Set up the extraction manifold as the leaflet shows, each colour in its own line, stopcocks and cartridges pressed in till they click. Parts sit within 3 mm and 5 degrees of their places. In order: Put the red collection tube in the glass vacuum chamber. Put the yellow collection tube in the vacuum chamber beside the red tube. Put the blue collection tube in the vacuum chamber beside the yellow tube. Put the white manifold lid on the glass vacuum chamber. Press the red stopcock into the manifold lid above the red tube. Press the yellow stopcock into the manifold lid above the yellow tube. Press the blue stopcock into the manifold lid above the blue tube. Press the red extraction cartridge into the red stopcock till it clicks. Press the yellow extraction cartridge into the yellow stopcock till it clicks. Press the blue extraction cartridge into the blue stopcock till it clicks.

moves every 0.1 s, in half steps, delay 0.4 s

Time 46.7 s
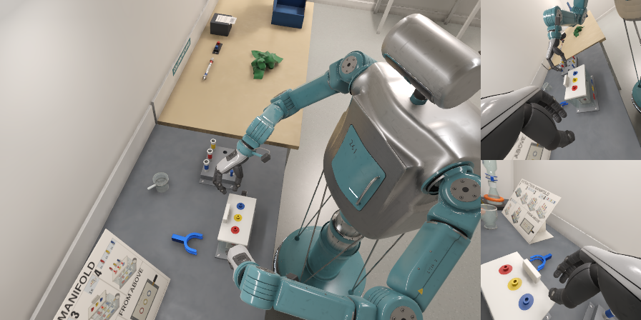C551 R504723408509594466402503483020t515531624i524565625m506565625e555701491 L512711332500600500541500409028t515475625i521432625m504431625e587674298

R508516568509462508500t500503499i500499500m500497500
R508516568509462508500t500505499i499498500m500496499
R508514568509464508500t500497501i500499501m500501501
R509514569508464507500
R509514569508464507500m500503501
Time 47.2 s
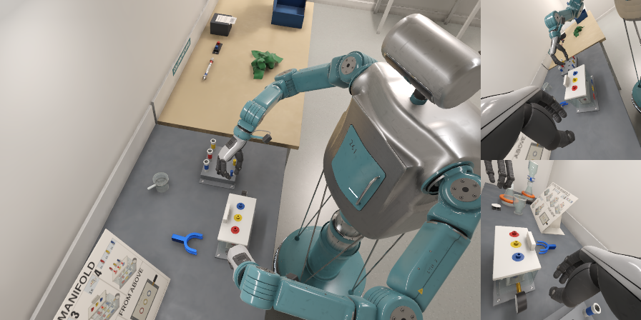C551 R507727426514597479413502451016t515533623i524564625m506564625e559691510 L512711332500600500541500409028t515475625i521432625m504431625e587674298

R509514569508464509500
R509516569506462511500
R509516569505462510500
R509516569505462510500
R510520567504464511500
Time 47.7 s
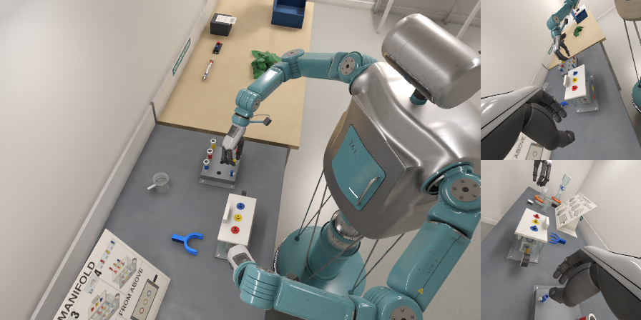C551 R509731445512599491434501425018t515531624i524564626m506564626e564679524 L512711332500600500541500409028t515475625i521432625m504431625e587674298

R510528565504466511500
R508542549503472508500
R503556527502484504500
R502558510
R500548503
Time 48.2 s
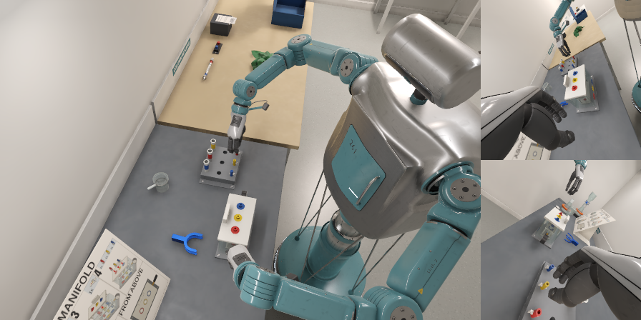C551 R511735464504600498463500407019t515530625i524564626m506564625e569669532 L512711332500600500541500409028t515475625i521432625m504431625e587674298

R500532500t500506500i500493500m500495500
R501518498
R500508500t500506500i500493500m500495500
Rt500506500i500493500m500495500
R500500500t500505500i500493500m500495500
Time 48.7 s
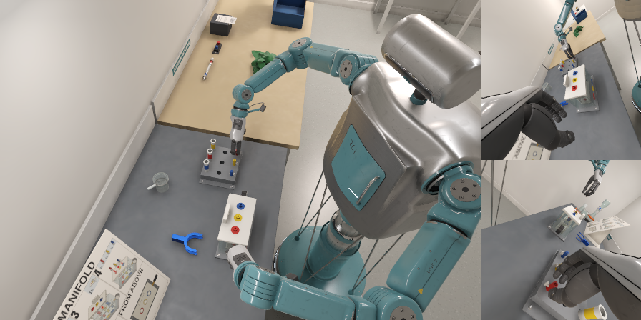C551 R512749471500600500476500403019t515530625i524563626m506564625e571675530 L512711332500600500541500409028t515475625i521432625m504431625e587674298

Rt500500499i500498499m500495500
Rt500505498i499496498m500499499
Rt501510497i499495498m500498498
Rt501513496i498494498m500497497
hold
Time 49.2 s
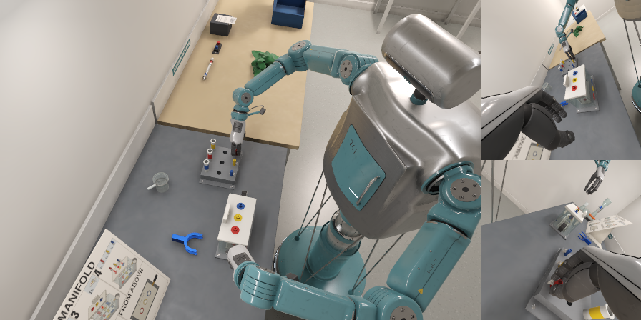C551 R512751471500600500476500403005t515536625i525555627m506557626e571675530 L512711332500600500541500409028t515475625i521432625m504431625e587674298

Rm500495498
Rt502510497i498493498
hold
R500492500
R500476500
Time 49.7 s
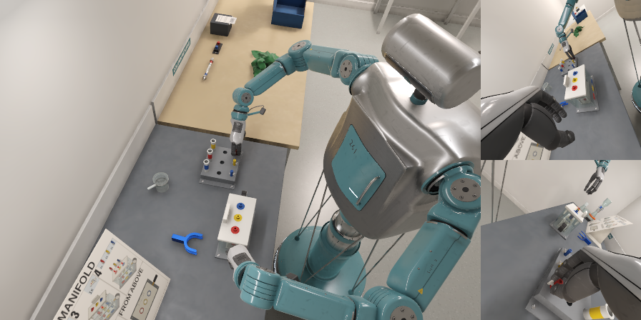C551 R512751471500600500476500403003t515538624i524554626m506557625e571675530 L512711332500600500541500409028t515475625i521432625m504431625e587674298

R498450499
R500422497
R500414479
R500422452e484478500
R498444426e473508485
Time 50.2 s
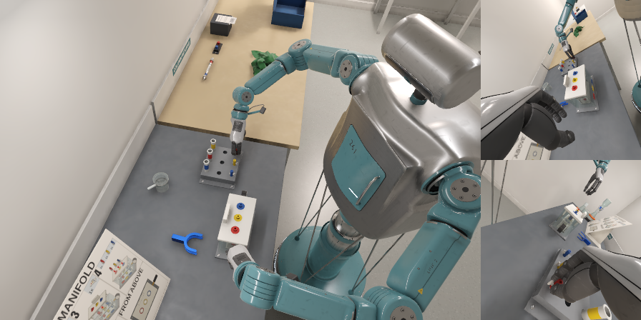C551 R512748471500600500476500403003t515537624i524554626m507557625e571674530 L512711332500600500541500409028t515475625i521432625m504431625e587674298

R496466407
R497480397497500500500
R497484397
R497484397
R497486397499502502500
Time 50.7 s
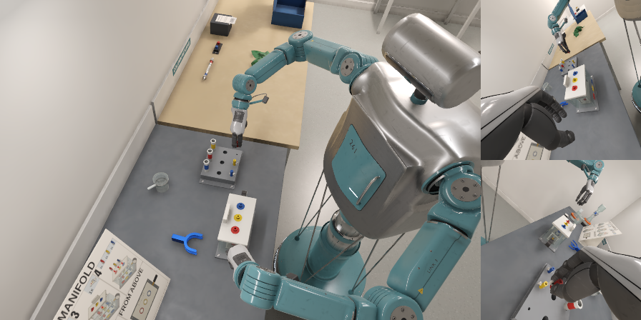C551 R512728459500600500476500403003t515537624i524554626m507557625e566670529 L512711332500600500541500409028t515475625i521432625m504431625e587674298

R497486397
R497484397
R499484398497500500500
R499484398
R497484397
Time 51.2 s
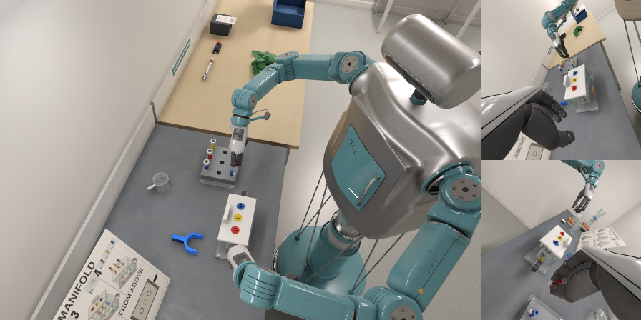C551 R511725434500600499475499403003t515537624i524554626m507557625e556681517 L512711332500600500541500409028t515475625i521432625m504431625e587674298

R497484397499502502500
R497486397
R499484398
R499490404
R498504414497502500500
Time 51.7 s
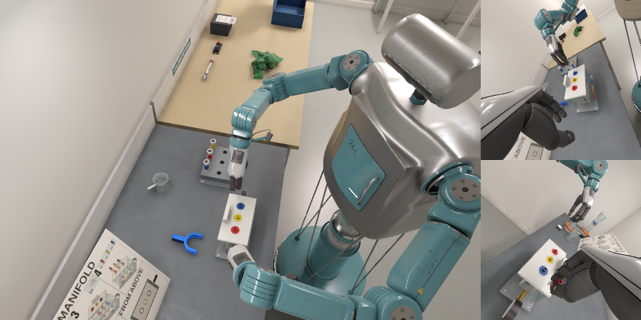C551 R510720406500600498475498403003t515537624i524554626m507557625e545688494 L512711332500600500541500409028t515475625i521432625m504431625e587674298

R497520436
R499532467
R499528489
R501516498
hold
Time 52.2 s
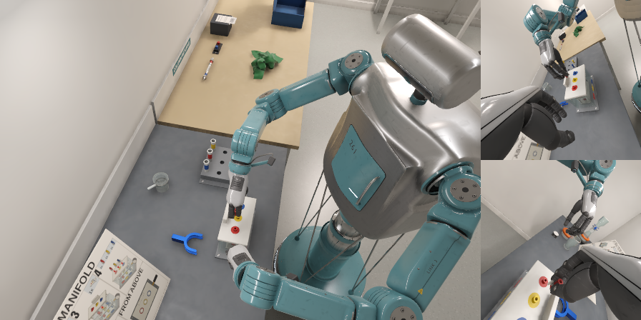C551 R510719378500600497473497404003t515537624i524554626m507557625e539689467 L512711332500600500541500409028t515475625i521432625m504431625e587674298

R500500500t503510497
hold
R500500500497504500500
R500502500494510500500
R502502501492514501500
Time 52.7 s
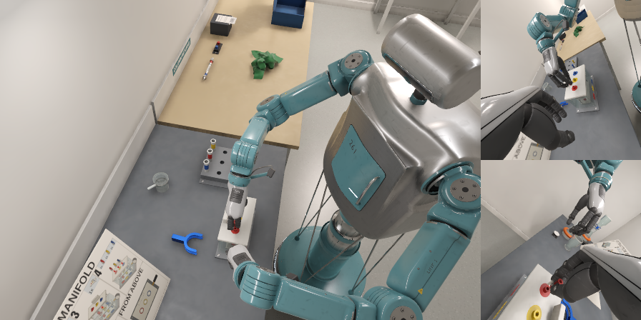C551 R510723375499600497473497404003t515537624i524554626m507557625e540690466 L512711332500600500541500409028t515475625i521432625m504431625e587674298

R502504501490516499500
R502506501492514501500
R502508501
R500510500
R500514500
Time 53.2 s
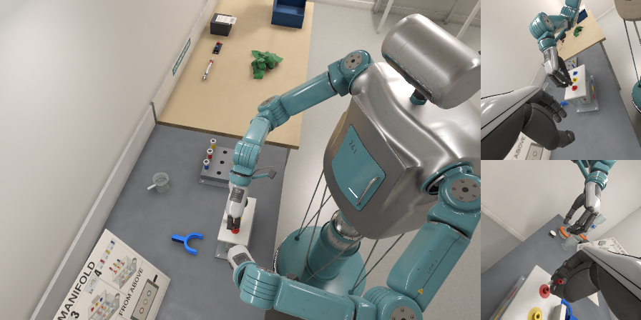C551 R510724375499600492466492406003t515537625i524554627m507557625e542693468 L512711332500600500541500409028t515475625i521432625m504431625e587674298

R500514500
R500514500
R502514501
R500514503
R500516503
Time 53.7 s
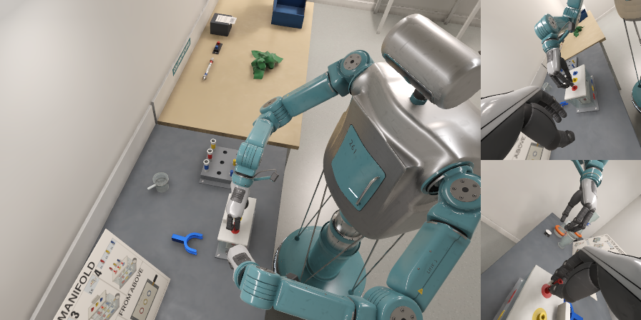C551 R510726375498599489461489408003t515537625i524554627m507557625e544695469 L512711332500600500541500409028t515475625i521432625m504431625e587674298

R500516503
hold
hold
R502520504t503514495i498492496m499494497
R502524504t503516494i498491496
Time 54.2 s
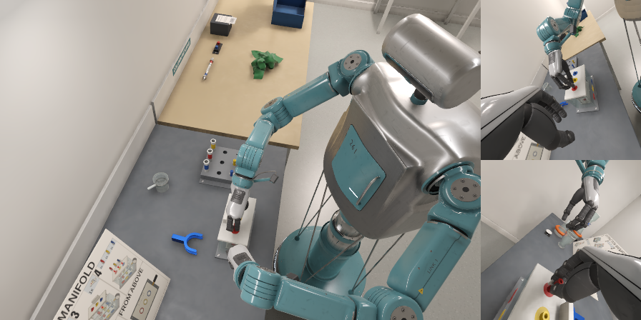C551 R510728375497599489462488408003t515537624i524554626m507556625e544696469 L512711332500600500541500409028t515475625i521432625m504431625e587674298

R500526506
R500530506503500497500
Rt501516494i498490496
hold
hold
R502530504
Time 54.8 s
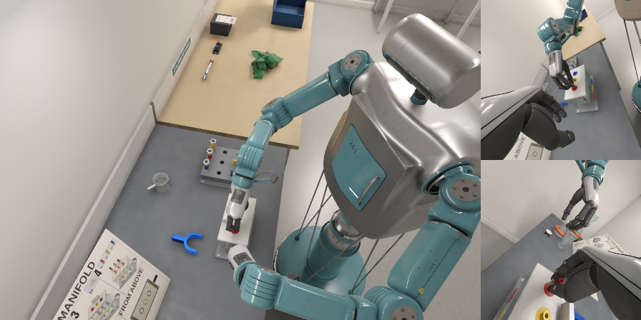C551 R510728375497599488462487409002t516538624i524554626m506556624e545696469 L512711332500600500541500409028t515475625i521432625m504431625e587674298

hold
R503532505
R502534507
hold
hold
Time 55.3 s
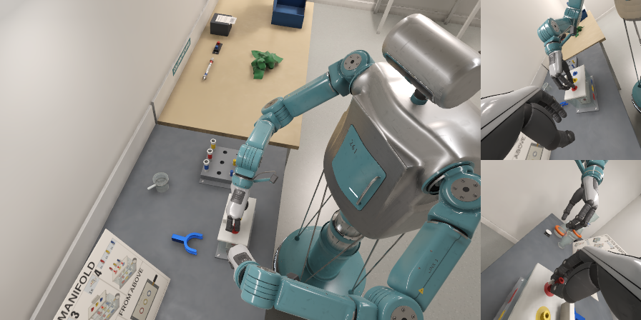C551 R510728375497599487461487409002t515538624i525554626m506557624e545696470 L512711332500600500541500409028t515475625i521432625m504431625e587674298

R500516503t501508498i498495499m500496499
R498504499t500499500i500499500m500499500
R498502499i500501500m500501500
Rt500499500i500502500m500502500
Rt500499500i500503500m500503500
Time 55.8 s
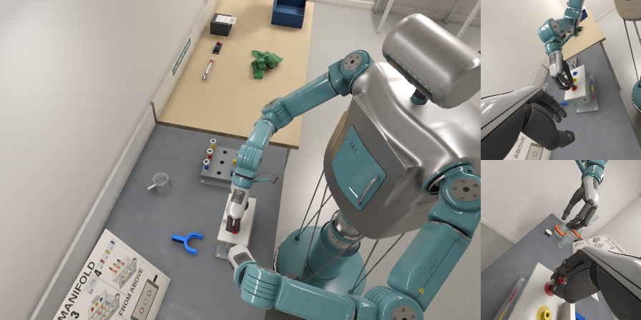C551 R510728375497599488461488409003t515538624i525554626m506557625e545696470 L512711332500600500541500409028t515475625i521432625m504431625e587674298

R499502502t500498500i500503500m500503500
R500492500t500494500i500509499m500507500
R500482500i499508499
R499470502i499505499m500503500
R499464507m500499501
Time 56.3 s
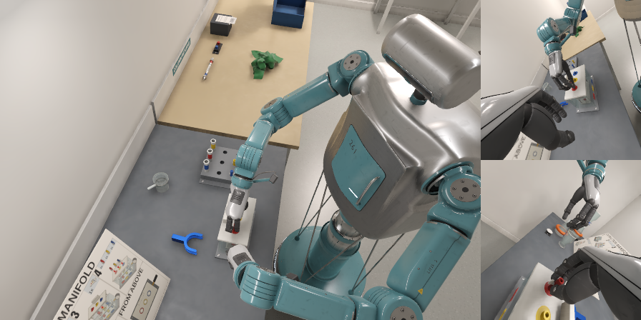C551 R510728375498599489461489408008t515535624i525557626m506560625e544696469 L512711332500600500541500409028t515475625i521432625m504431625e587674298

R500464534501498498500
R500470567503496500500
R499492589503496500500
R500514598504494498500
R499526602504494498500
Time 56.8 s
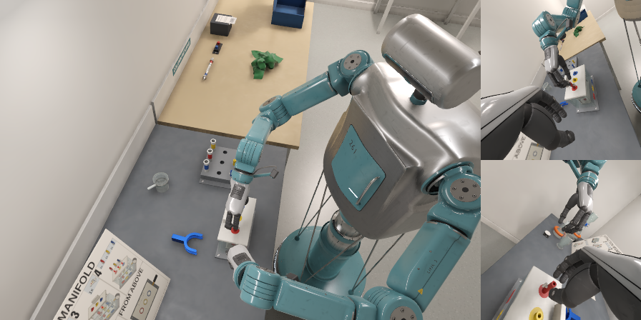C551 R510721378499599490462490408019t515530624i524564625m506564625e542693472 L512711332500600500541500409028t515475625i521432625m504431625e587674298

R499526602504494498500
R500526603504494498500
R499526602506494500500e531472583
R500526601506494500500
R500526601504494498500
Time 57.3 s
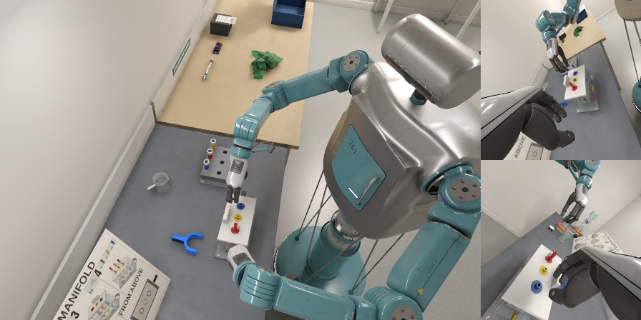C551 R509723402499600492466492406019t515530624i524564625m506564626e546692490 L512711332500600500541500409028t515475625i521432625m504431625e587674298

R500526601504494498500
R499526602506496500500
R499526602504496501500
R498528599503494500500
R500534585504494498500
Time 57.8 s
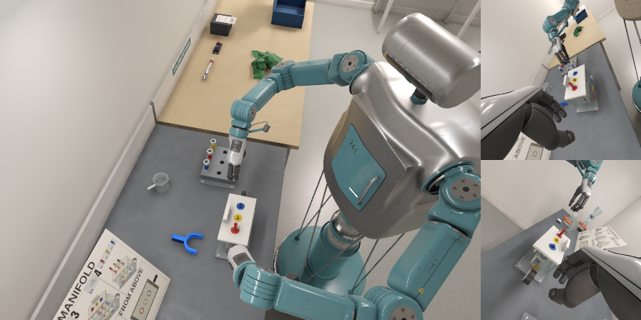C551 R510730432500600496472497404019t515530624i524564625m506564626e557683515 L512711332500600500541500409028t515475625i521432625m504431625e587674298

R500544564
R500554537503498500500
R498558514
R500550503
R500538500t500502500i500499500m500497499
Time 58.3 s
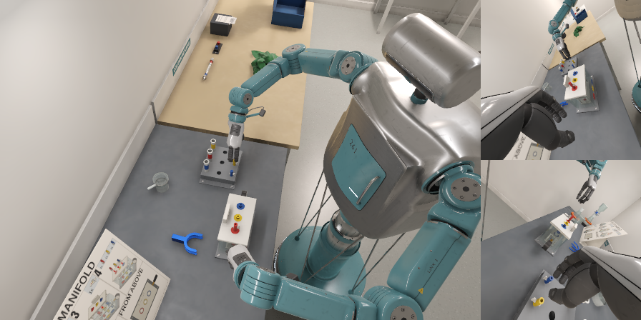C551 R510737455500600499476499403019t515530624i524564625m506564626e564676525 L512711332500600500541500409028t515475625i521432625m504431625e587674298

R501522498t500505500i500496500m500494499
R501512498m500495500
Rt500504500i500496500m500496500
Rt500504500i500496500m500496500
Rt500504500i500496500m500495500
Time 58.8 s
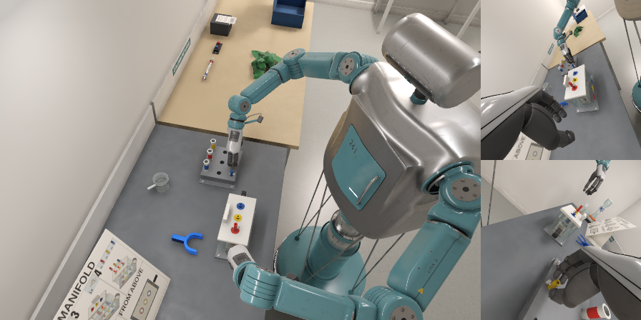C551 R509750458500600500476500403017t515531624i524563625m506562625e566680524 L512711332500600500541500409028t515475625i521432625m504431625e587674298

Rt500504500i500496500
Rt500501500i499500500m501500500
Rt501505498i499499499m500499498
Rt501509497i499497499m500497498
Rt501509497
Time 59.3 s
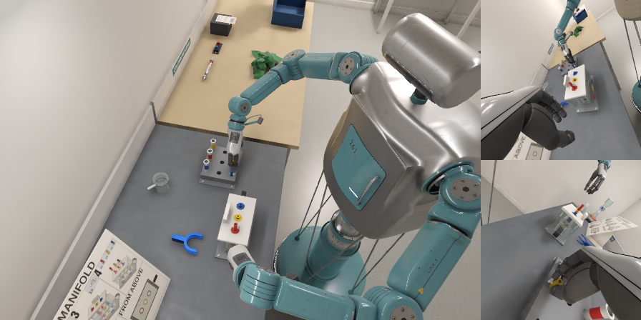C551 R509751458500600500476500403006t515536625i524558625m506556626e566681523 L512711332500600500541500409028t515475625i521432625m504431625e587674298

Ri499495498m500496498
Ri499495498
R500498500m500496498
R500480500
R498458499
